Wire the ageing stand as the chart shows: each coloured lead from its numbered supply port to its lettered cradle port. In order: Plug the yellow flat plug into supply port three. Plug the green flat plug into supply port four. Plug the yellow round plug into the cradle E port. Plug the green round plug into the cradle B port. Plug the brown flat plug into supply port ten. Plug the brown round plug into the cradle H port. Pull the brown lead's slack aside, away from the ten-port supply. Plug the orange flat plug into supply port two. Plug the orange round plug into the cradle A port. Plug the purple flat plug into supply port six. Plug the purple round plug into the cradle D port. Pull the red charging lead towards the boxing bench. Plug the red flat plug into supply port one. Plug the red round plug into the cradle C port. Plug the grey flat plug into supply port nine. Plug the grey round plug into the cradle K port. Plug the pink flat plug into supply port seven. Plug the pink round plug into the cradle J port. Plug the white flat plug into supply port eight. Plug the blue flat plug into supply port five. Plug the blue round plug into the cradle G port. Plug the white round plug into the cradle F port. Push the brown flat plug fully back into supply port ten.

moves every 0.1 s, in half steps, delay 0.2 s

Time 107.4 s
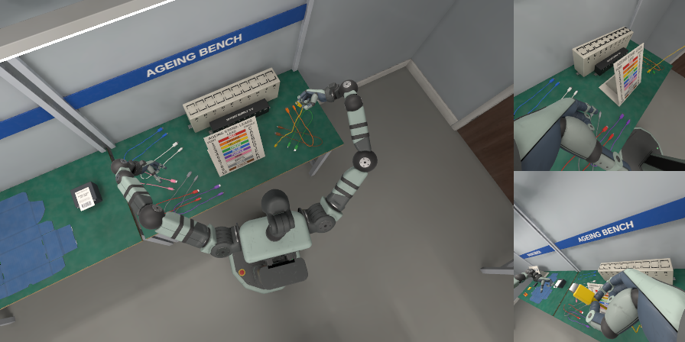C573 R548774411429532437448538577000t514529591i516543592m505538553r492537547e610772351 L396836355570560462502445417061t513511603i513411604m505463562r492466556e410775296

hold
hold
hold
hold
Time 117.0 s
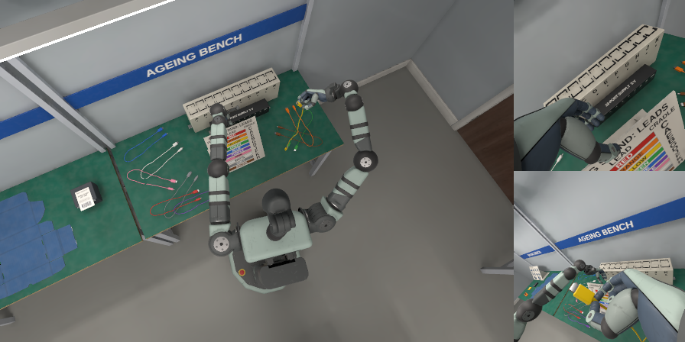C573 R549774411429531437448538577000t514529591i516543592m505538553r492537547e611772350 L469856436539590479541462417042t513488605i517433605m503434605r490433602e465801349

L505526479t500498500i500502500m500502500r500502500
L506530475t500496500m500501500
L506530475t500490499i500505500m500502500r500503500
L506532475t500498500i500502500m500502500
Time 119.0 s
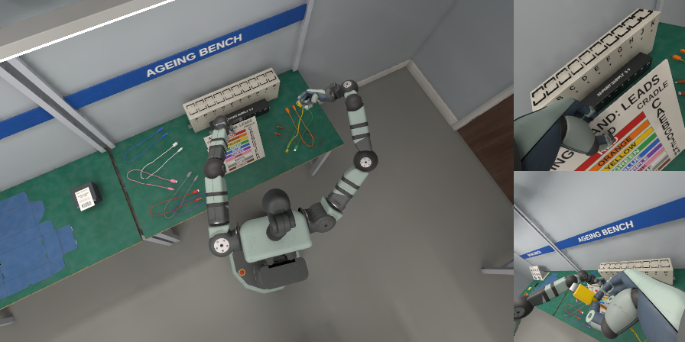C573 R549774411429531437448538577000t514529591i516543592m505538553r492537547e611772350 L472870428539589479541462417010t513472604i517451605m504448605r490450602e462793347

Lt500501500i500505500m500504500r500506500
Lt500501500i500505500m500504500
Lm500505500
Lm500505500
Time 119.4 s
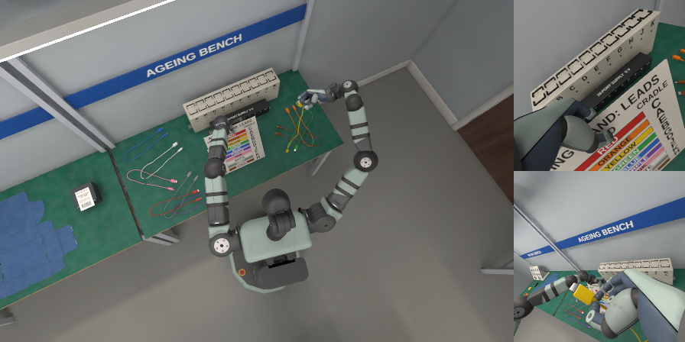C573 R549774411429531437448538577000t514529591i516543592m505538553r492537547e611772350 L472870428539589479541462417004t513471605i517456606m504453605r490457603e462793347

Lt500498500m500503500
Lt501488497i500506498m500501499r500504500
Lt502478491i499512494m500503497
Lt503472486i498516491m500505496
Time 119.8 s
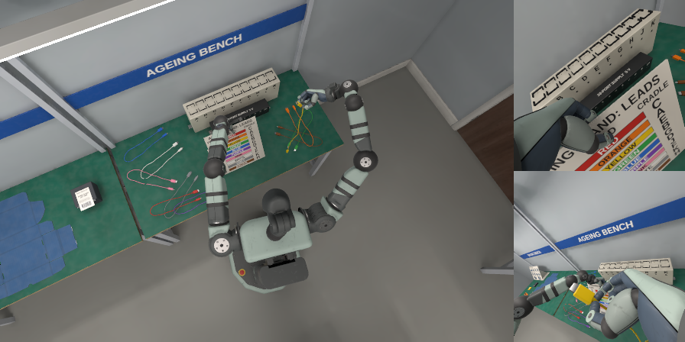C573 R549774411429531437448538577000t514529591i516543592m505538553r492537547e611772350 L472870428539589479541462417001t513470605i518458606m504457605r489458603e462793347

Lt503474487i498516492r501507497
Li498518492r502508496
hold
Lm501505498r502508496
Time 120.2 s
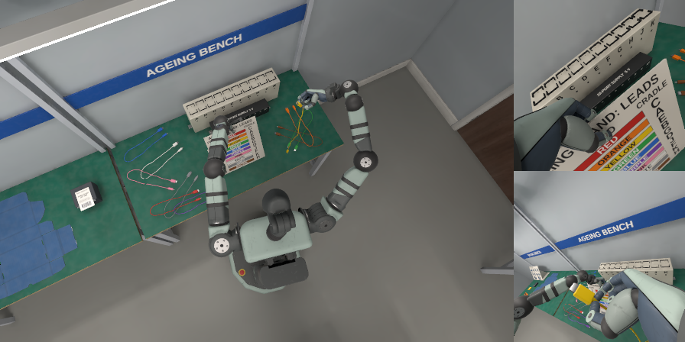C573 R549774411429531437448538577000t514529591i516543592m505538553r492537547e611772350 L472870428539589479540462417000t513468604i518458605m503458603r489459603e462793347

Lt503474487m501504498r502507496
hold
hold
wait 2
L497498495
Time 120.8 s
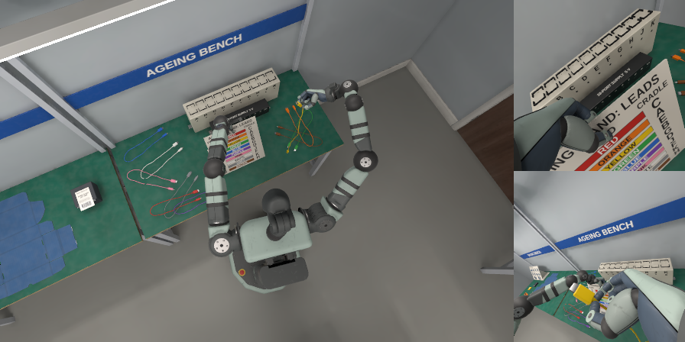C573 R549774411429531437448538577000t514529591i516543592m505538553r492537547e611772350 L472870428539589479540462417000t513469604i518459605m504458604r490459603e462793347

L495498495
hold
hold
L502492490504500501500
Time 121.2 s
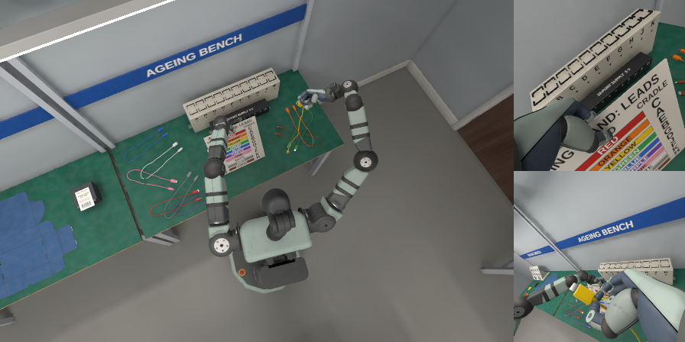C573 R549774411429531437448538577000t514529591i516543592m505538553r492537547e611772350 L472870428539589479540462417000t513469604i518459605m504458603r490459603e462793347

L509486482507500504500
L513482472507500504500
L513480466509500504500
L513480464509500504500
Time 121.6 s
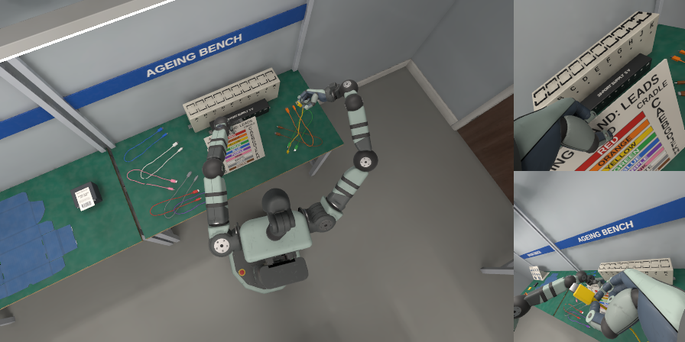C573 R549774411429531437448538577000t514529591i516543592m505538553r492537547e611772350 L474868426538591482541466415000t513469604i518459605m504458603r490459603e462786344

L513480464509500504500m500503499
L513484464509500504500
L513484464509500504500
L513484462507500504500
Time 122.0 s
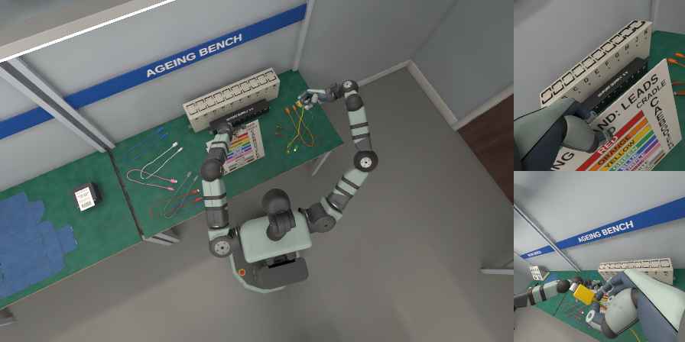C573 R549774411429531437448538577000t514529591i516543592m505538553r492537547e611772350 L477865420535593487542472413000t513469604i518459605m504458604r490460603e462778341

L513484462507500504500
L513480466507500504500
L511476472507500504500
L508480475505500503500
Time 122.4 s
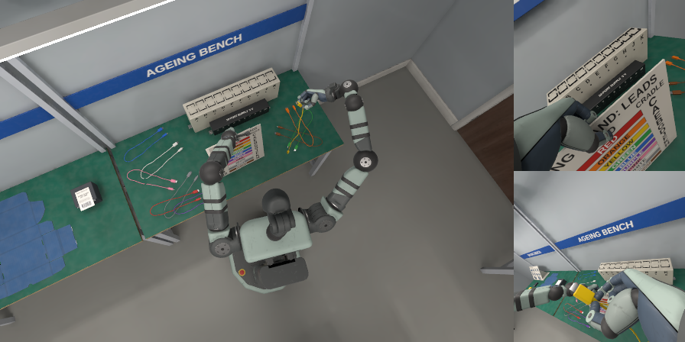C573 R549774411429531437448538577000t514529591i516543592m505538553r492537547e611772350 L480862412532595494543480412000t513469604i518459605m504458604r490460602e463768334

L505486479503500503500
L503492488
L499496494
hold
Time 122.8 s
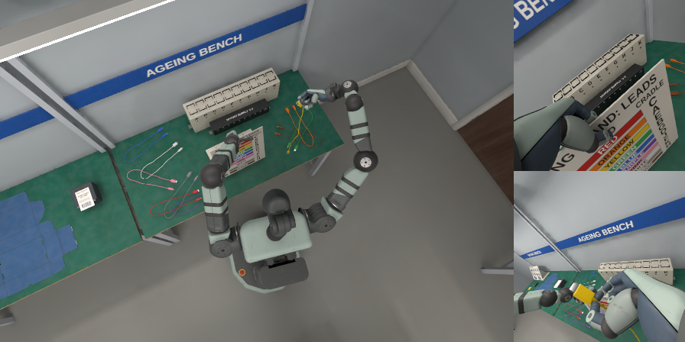C573 R549774411429531437448538577000t514529591i516543592m505538553r492537547e611772350 L482858408530595498543485411000t513469604i518459605m504458604r490460602e464765331

hold
hold
L499496498502500500500
L502496492
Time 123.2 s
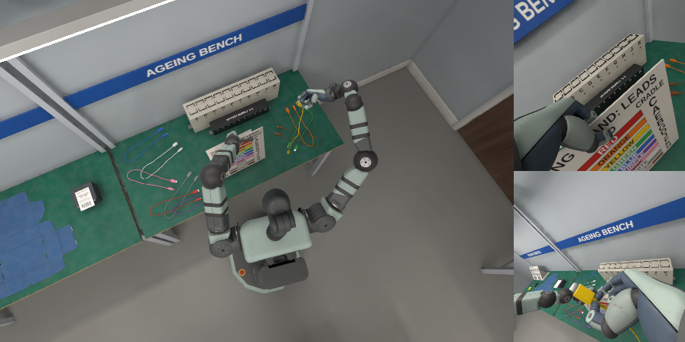C573 R549774411429531437448538577000t514529591i516543592m505538553r492537547e611772350 L482858408530595498543485411000t513469604i518459605m504458604r490460602e464764331

L506496483
L509496473
L513496464
L517496457
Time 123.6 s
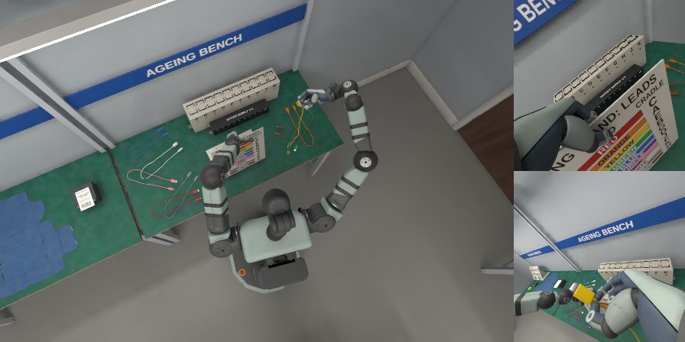C573 R549774411429531437448538577000t514529591i516543592m505538553r492537547e611772350 L483858406530596499543486411000t513469604i518459605m504458604r490460602e465763330

L520498453
L519498455
L519502455498500500500
L519506457
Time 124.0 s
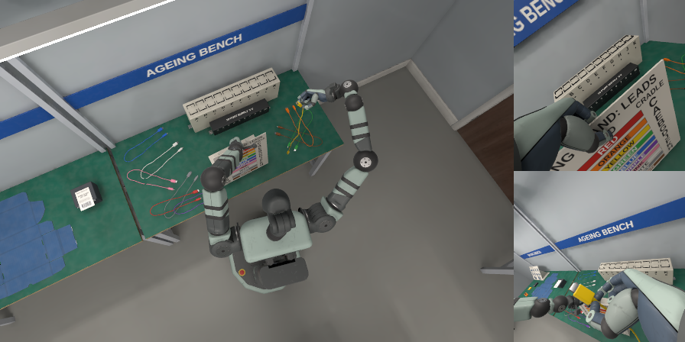C573 R549774411429531437448538577000t514529591i516543592m505538553r492537547e611772350 L487858398530595499543486411000t513469604i518459605m504458604r490460602e466760327

L516508461
L512508470
L507510479
L500510492499500498500
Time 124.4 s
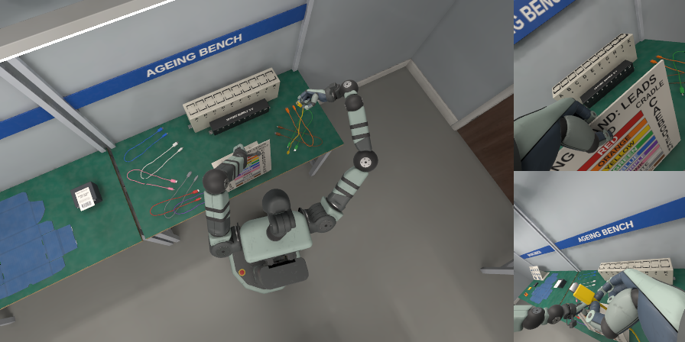C573 R549774411429531437448538577000t514529591i516543592m505538553r492537547e610772351 L492859389530595498543485411000t513469604i518459605m504458604r490460602e469757324

L494506507497500497500
L487504519495500497500
L483506529491500496500
L481510534489500495500m500502499r501506496
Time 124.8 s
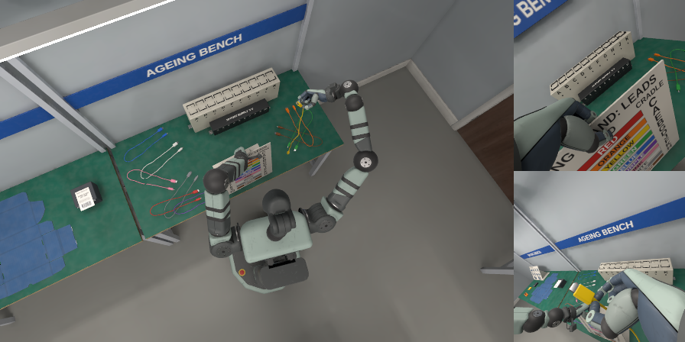C573 R549774411429531437448538577000t514529591i516543592m505538553r492537547e610772351 L492862389531595497543483411000t513469604i518459605m504458604r490460602e467759326

L483512535489500495500
L482514533489500495500
L481514534489500493500
L484514533491500494500r500505497
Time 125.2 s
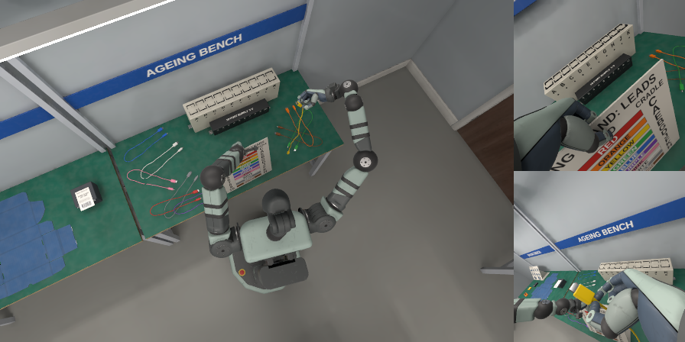C573 R549774411429531437448538577000t514529591i516543592m505538553r492537547e610772351 L489864396534593490542475413000t513469604i518459605m504458604r491460602e465763330

L482516531491500496500
L486514523493500496500
L490510516494500499500
L494506509
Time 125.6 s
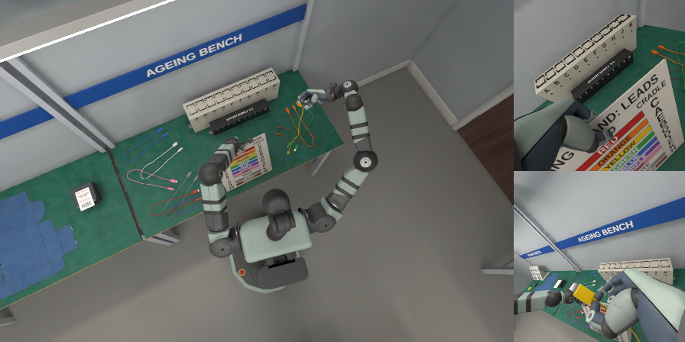C573 R549774411429531437448538577000t514529591i516543592m505538553r492537547e611772350 L485868403538591482541466415000t513469604i518459605m504458604r490459602e462771336

L498502501500500500500r502507496
hold
hold
hold
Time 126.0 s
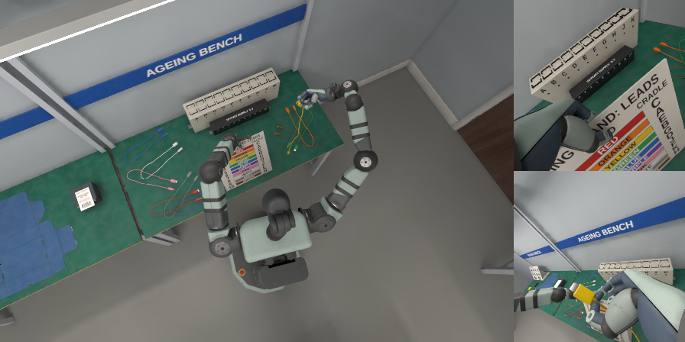C573 R549774411429531437448538577000t514529591i516543592m505538553r492537547e611772350 L484869406539590479540463416000t513469604i518459605m504458604r490459602e461774338

Lt501486495i499509496m500501499r500503498
Lt499500500i500499500m500501500r499500500
Lt500501500m500499500r500499500
hold
L499500496t500500499i499500501m500499500r501499500
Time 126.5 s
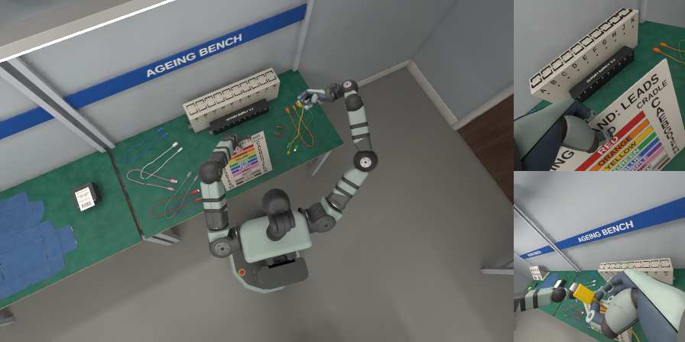C573 R549774411429531437448538577000t514529591i516543592m505538553r492537547e611772350 L484869406539590480540463416000t513469604i519458605m504458604r489459602e461774338

Lt500501500m500498500r500499500
Lt500505500i500494501m500495500r500495500
Lt500508500i500488499m500490500r500490500
Lt500510500i500483499m500488501r500486500
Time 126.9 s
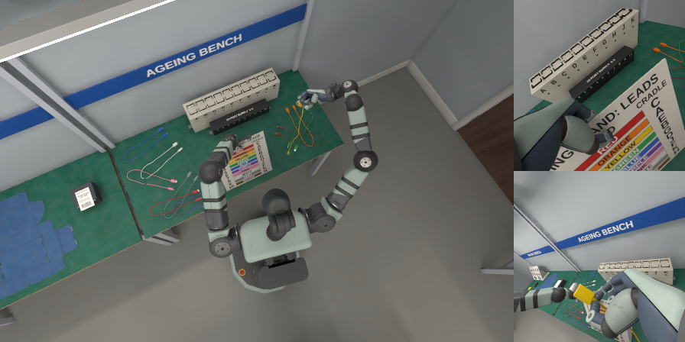C573 R549774411429531437448538577000t514529591i516543592m505538553r492537547e611772350 L484870406539590480540463416002t513471604i518456606m504456604r490457602e461774338

Lt500511500i499482497m500487501r500486500
L499498498i500488499m499490501r500491500
Li500495500r500493500
Lt500501500i500500501
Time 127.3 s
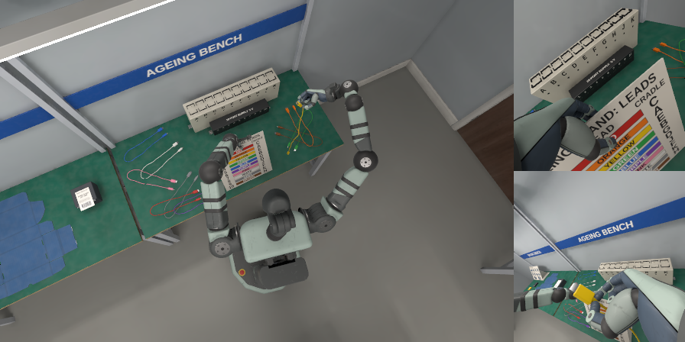C573 R549774411429531437448538577000t514529591i516543592m505538553r492537547e611772350 L484870406539590480540463416029t513482604i517439605m504442605r490442602e461774338

Lm500499500
L496488501
L491472510
L483452518500500498500
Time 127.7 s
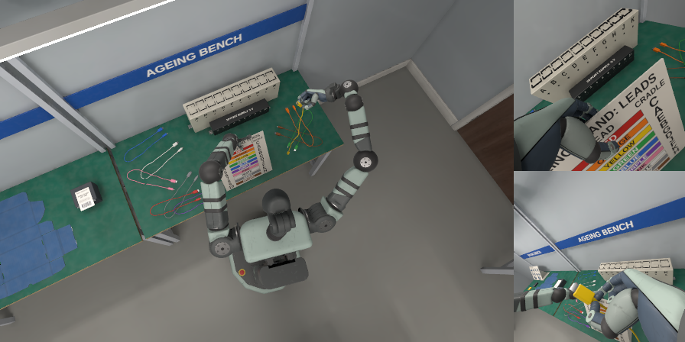C573 R549774411429531437448538577000t514529591i516543592m505538553r492537547e611772350 L484869406539590479540463416034t513485604i517437605m503438605r490437602e461774338

L474436520
L453436505499502494500
L426450474499504489500
L407464450498504485500
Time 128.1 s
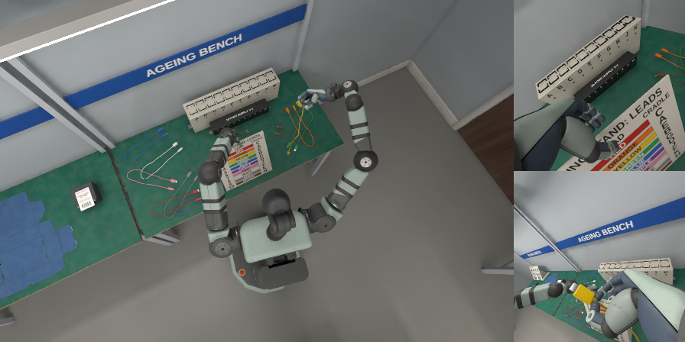C573 R549774411429531437448538577000t514529591i516543592m505538553r492537547e611772350 L480858410540589480540463416034t513484604i517437605m503438605r490437602e458770334

L403474441498504483500
L404480439498506483500
L406482440498506483500
L408484438498506485500
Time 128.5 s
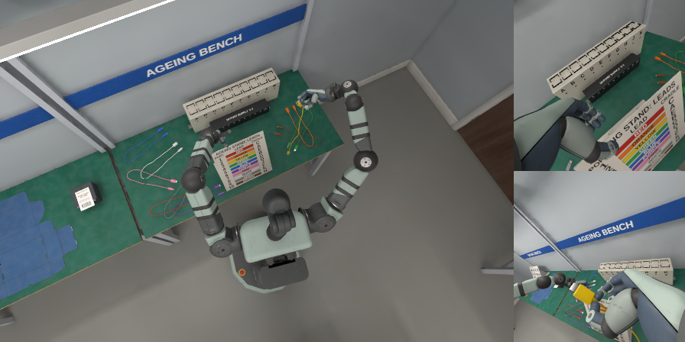C573 R548774411429531437448538577000t514529591i516543592m505538553r492537547e611772350 L460851400549584477533458416034t513484604i517437605m503438605r490437602e440765323

L408484438498506485500
L408486438496506484500
L406488438496506484500
L409488436498506485500
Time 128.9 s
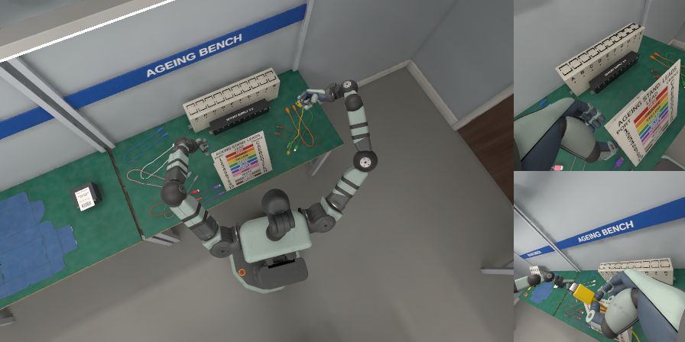C573 R549774411429531437448538577000t514529591i516543592m505538553r492537547e611772350 L442848388557578474524453415034t513484604i517437605m503438605r490437602e428766314

L409488436498506485500
L409490436496506484500
L411490437495506486500
L416490440497506487500
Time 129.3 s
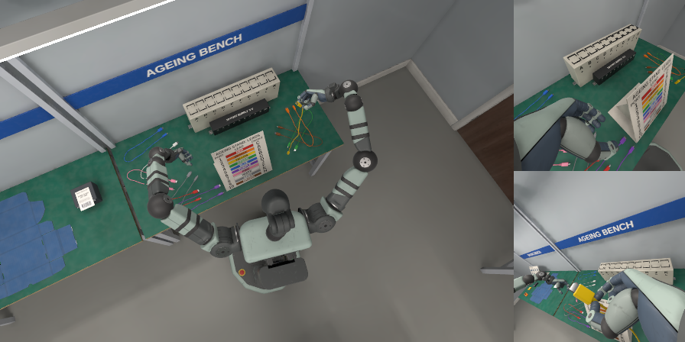C573 R548774411429531437448538577000t514529591i516543592m505538553r492537547e611772350 L422846374565570469514449415034t513484604i517437605m503438605r490437602e418769303

L423492444497506489500
L436494451498504491500
L455496464499504496500
L473498477499502498500
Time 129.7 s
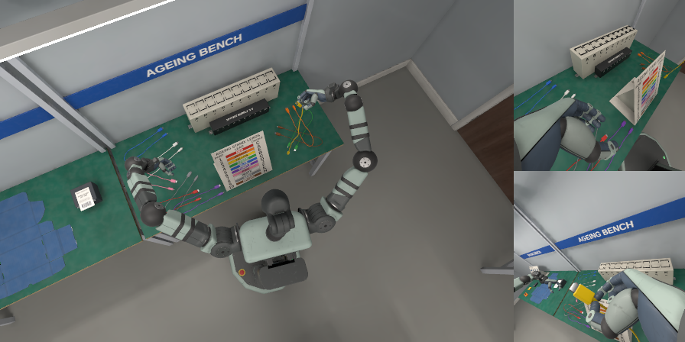C573 R548774411429531437448538577000t514529591i516543592m505538553r492537547e610772351 L403844360570562464505446416034t513484604i517437605m503438605r490437602e411776298

hold
hold
hold
hold
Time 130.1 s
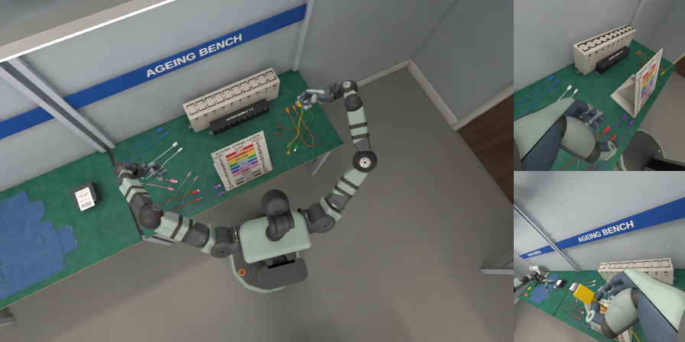C573 R548774411429531437448538577000t514529591i516543592m505538553r492537547e610772351 L396843355571560463503445416034t513484604i517437605m503438605r490437602e408779296

hold
hold
L504498499
hold
